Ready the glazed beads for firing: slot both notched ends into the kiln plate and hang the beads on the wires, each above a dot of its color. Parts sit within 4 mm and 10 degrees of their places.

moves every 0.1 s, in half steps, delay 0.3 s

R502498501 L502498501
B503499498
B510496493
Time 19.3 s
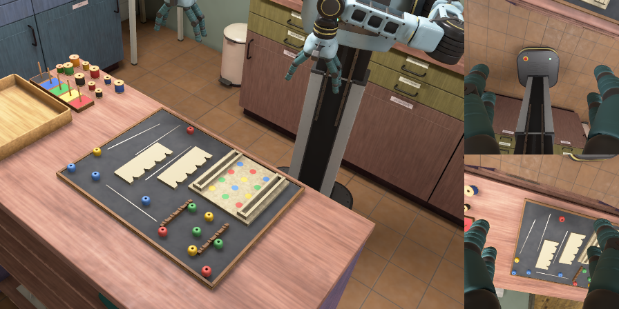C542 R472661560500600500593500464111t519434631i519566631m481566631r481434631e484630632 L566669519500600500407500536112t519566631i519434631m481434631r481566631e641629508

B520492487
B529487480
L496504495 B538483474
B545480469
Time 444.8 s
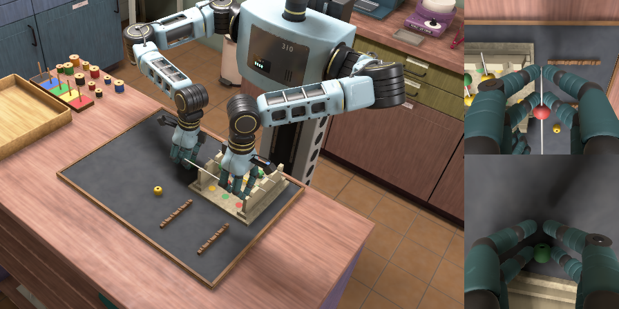C542 R481728496493600503536500593010t519486630i519512629m481518631r481482632e444672560 L516702443504600497439500421000t519508631i519492631m481493630r481508631e588633461

R507464510495468554500e521440465
R510476512495464560500r500503498e531434457
R510486514495462562500m500497499e541418455
R510492514495462562500e554410451
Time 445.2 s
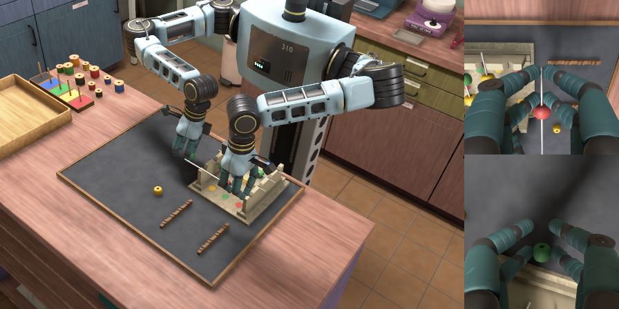C542 R481720497476597499525507597015t519484631i519516631m481518632r481482632e446665556 L516702443504600497439500421000t519508631i519492631m481493630r481508631e588633461

R509494516495462562500m500496499e568408449
R509496516493462562500r500504499e577418448
R509498518493462562500e589424449
R510500520495462562500m500496499
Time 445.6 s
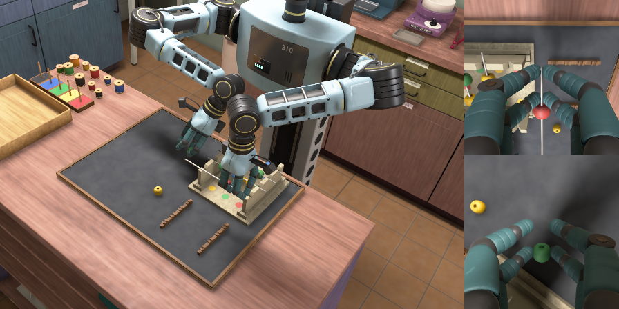C542 R482718498444582487499515599016t519484631i519516631m481518632r481482631e454650548 L517702443504600497439500421000t519508631i519492631m481493630r481508631e588633461

R510502520495462562500e581488449
R509510518495464560500m500495498r500505499
R508522519494466556500
R507536517495470547500
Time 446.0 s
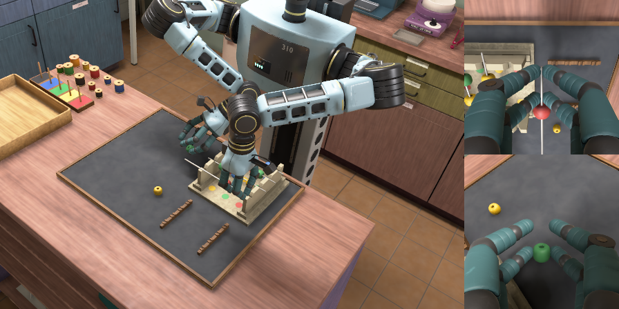C542 R483717500425560471475514596016t519484631i519516631m481517632r481482631e465642541 L517702443504600497439500421000t519508631i519492631m481493630r481508631e588633461

R508544512496476537500
R507542508497484524500
R504536505500492513500
R499526504r500506498
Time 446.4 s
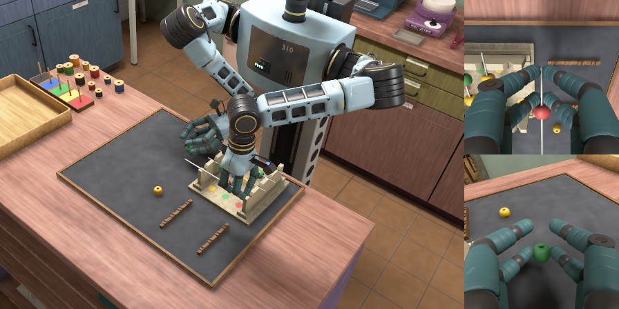C542 R484719503417532454453505588016t519484631i519516631m481517631r481482631e478645533 L517702443504600497439500421000t519508631i519492631m481493630r481508631e588633461

R499516504501500502500m500495498
R499508504
R501504504
Rm500494498r500507498 Li500508496m500504498
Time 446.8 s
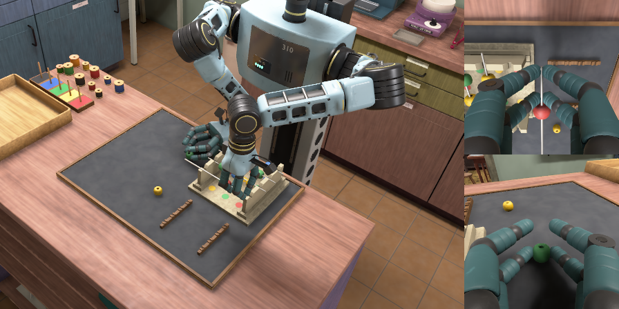C542 R485726503418523447446500584016t519484631i519516631m481517631r481482631e485652529 L517702443504600497439500421000t519508631i519492631m481493630r481508631e588633461

Rm500494499r500507499
hold
hold
Rm500493498
